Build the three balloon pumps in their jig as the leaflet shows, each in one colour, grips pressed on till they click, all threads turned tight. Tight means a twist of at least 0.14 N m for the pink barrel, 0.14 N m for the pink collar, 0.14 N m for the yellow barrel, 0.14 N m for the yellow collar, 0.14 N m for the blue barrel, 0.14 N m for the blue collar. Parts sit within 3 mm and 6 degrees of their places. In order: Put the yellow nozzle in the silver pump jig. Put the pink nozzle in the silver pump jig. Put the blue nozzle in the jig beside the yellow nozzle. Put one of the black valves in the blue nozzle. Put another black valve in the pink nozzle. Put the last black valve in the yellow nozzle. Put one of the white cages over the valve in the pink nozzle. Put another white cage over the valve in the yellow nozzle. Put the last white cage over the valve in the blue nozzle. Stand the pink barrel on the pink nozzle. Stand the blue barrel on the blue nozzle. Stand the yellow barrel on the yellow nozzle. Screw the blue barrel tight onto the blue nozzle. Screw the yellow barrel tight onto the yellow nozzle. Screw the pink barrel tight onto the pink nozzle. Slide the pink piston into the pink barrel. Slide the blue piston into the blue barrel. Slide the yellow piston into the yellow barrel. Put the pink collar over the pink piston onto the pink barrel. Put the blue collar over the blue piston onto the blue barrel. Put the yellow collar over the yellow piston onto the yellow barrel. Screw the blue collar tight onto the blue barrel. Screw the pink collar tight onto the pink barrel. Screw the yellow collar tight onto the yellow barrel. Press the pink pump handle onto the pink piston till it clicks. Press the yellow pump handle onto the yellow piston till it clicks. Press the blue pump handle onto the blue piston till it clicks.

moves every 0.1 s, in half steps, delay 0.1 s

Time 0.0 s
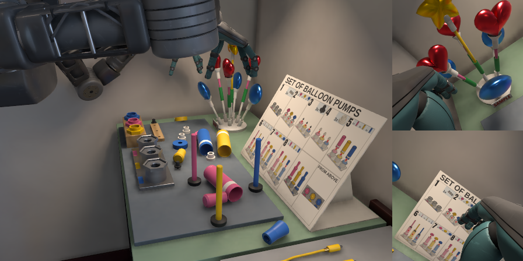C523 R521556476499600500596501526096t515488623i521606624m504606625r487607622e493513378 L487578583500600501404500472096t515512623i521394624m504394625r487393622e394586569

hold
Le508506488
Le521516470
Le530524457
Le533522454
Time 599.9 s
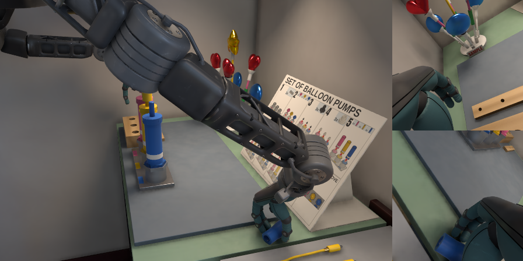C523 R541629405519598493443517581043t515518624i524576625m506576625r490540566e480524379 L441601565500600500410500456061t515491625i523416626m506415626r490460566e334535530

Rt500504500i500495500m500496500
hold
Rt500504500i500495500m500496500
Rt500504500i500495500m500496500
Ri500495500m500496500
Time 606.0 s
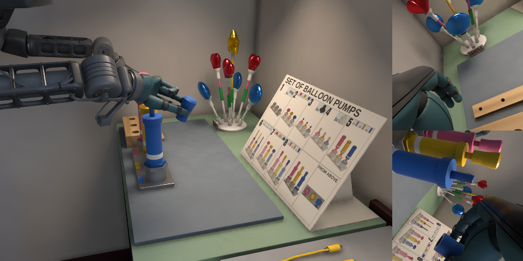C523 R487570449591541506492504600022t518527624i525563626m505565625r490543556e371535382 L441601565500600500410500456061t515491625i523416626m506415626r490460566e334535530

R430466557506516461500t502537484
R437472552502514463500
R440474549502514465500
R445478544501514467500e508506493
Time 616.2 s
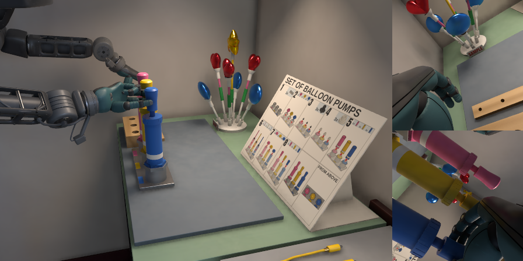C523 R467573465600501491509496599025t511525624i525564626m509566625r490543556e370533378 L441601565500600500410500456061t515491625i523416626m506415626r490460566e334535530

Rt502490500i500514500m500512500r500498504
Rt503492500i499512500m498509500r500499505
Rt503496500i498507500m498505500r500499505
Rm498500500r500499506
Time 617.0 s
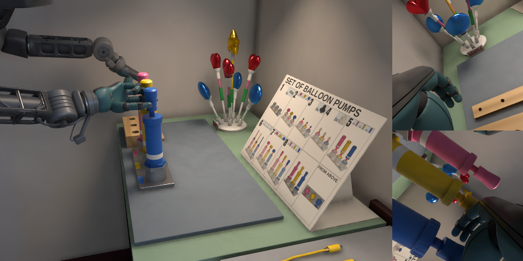C523 R466573465600501491509496600044t515517624i524577626m507576625r490540565e370532378 L442601565500600500410500456061t515491625i523416626m506415626r490460566e334535530

R428502501e488478474
R416494494
R419492487
R427496485
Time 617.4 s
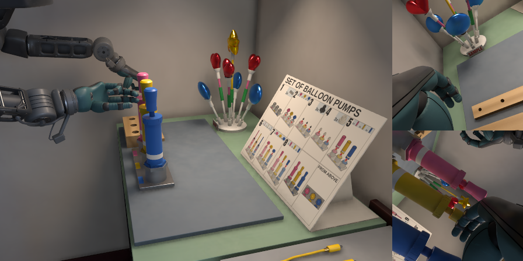C523 R452572465600503491509497600044t515517624i524577626m507576625r490540566e367529374 L441601565500600500410500456061t515491625i523416626m506415626r490460566e334535530

R443500485
R457500488
R477498493
hold
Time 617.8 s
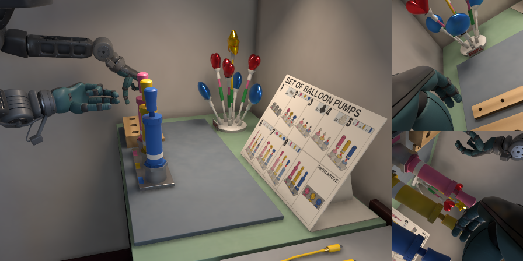C523 R441572462600502491509497600044t515517624i524577626m507576625r490540566e364523370 L441601565500600500410500456061t515491625i523416626m506415626r490460566e334535530

hold
hold
hold
hold
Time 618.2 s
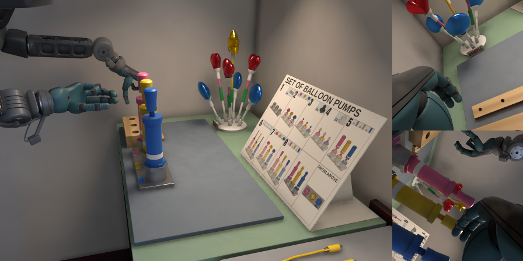C523 R441572462600502491509497600044t515517624i524577626m507576625r490540566e364522370 L441601565500600500410500456061t515491625i523416626m506415626r490460566e334535530

hold
hold
hold
hold
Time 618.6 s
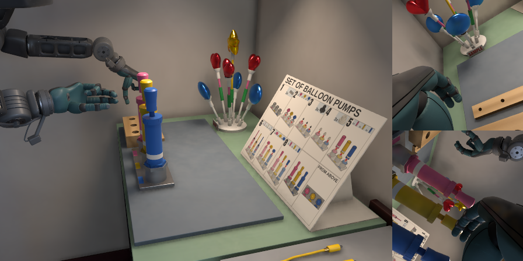C523 R441572462600502491509497600044t515517624i524577626m507576625r490540566e364522370 L441601565500600500410500456061t515491625i523416626m506415626r490460566e334535530

done
